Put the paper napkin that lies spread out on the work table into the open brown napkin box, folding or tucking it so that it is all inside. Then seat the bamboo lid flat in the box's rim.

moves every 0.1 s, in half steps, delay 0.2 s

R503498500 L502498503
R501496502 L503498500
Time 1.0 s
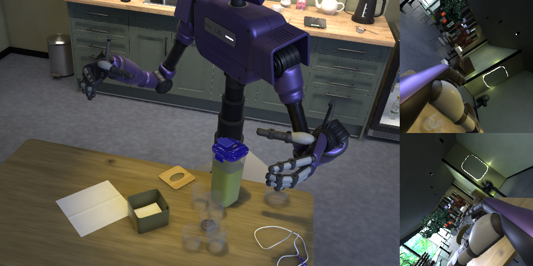C534 R410725690569494428428494431168t526482716i537682718m507683719r478684713l451681680e458799839 L567706541400495492492491599168t526518716i537318718m507317719r478316713l451319680e649798664

R501488502e486486495 L503492500e499490488
R501480502e484476500 L503482500e504480489
R502472503e484466500 L504474502e505472491
R502468503e486462501 L504470502e504466489
R502462503e486454498 L504462502e501460489
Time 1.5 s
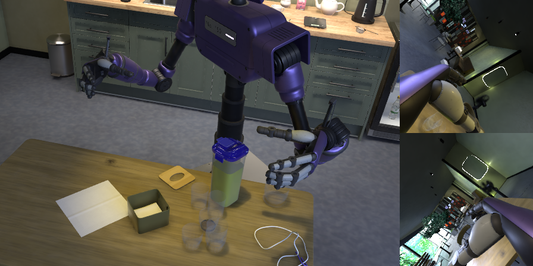C534 R409721690569493428428494431168t526482716i537682718m507683719r478684713l451681680e457795841 L567702541400495492492491599168t526518716i537318718m507317719r478316713l451319680e651795665

R501456502e484450500 L502456503e503456488
R503448500e480448498 L502450503e506454482
R503450500e481450495 L503450500e504454479
R502452503e485452494 L504454499e501456482
R502456503e489454493 L504458502e497458487
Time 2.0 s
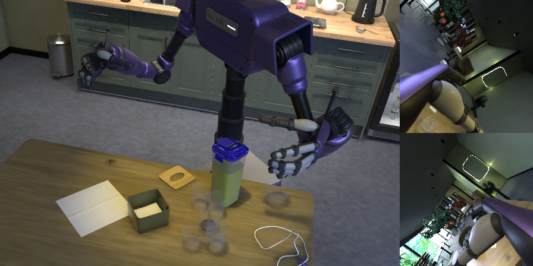C534 R410709690569493428428494431168t526482716i537682718m507683719r478684713l451681680e454782844 L567690541400495492492491599168t526518716i537318718m507317719r478316713l451319680e653782664

R501460502e491454492 L504460502e496460488
R501460502e490454490 L503460500e496460488
R501458502e488454491 L503458500e496460485
R501458502e490454490 L504458502e495460487
R502458503e490452490 L504458502e495458487
